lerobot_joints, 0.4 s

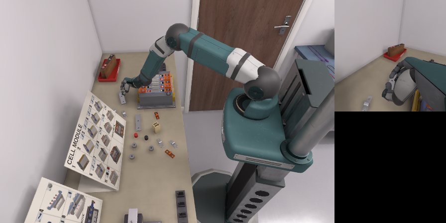R joints 23 73 79 -22 52, 728 -249 110, 53 28 -80, 47 -88 0, 6, tips 17 32 106, 18 63 108, 6 43 74. Torso joints 845. Base. Camera 244 579 936, 16 -65 -74, -97 -22 -1
{"j1.pos": 23.3, "j2.pos": 72.8, "j3.pos": 78.6, "j4.pos": -21.9, "j5.pos": 51.5, "grip.pos": 7, "thumb_x.pos": 17.5, "thumb_y.pos": 31.6, "thumb_z.pos": 106.3, "index_x.pos": 18.1, "index_y.pos": 62.6, "index_z.pos": 107.6, "middle_x.pos": 6.2, "middle_y.pos": 43.2, "middle_z.pos": 74.2, "t1.pos": 844.5, "forward.pos": 0.0, "left.pos": 0.0, "turn_left.pos": 0.0}

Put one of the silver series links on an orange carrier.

{"j1.pos": 20.5, "j2.pos": 75.6, "j3.pos": 75.2, "j4.pos": -21.5, "j5.pos": 52.0, "grip.pos": 7, "thumb_x.pos": 17.6, "thumb_y.pos": 30.8, "thumb_z.pos": 105.7, "index_x.pos": 18.1, "index_y.pos": 62.7, "index_z.pos": 107.6, "middle_x.pos": 6.1, "middle_y.pos": 43.3, "middle_z.pos": 74.8, "t1.pos": 844.6, "forward.pos": 0.1, "left.pos": 0.0, "turn_left.pos": 0.0}
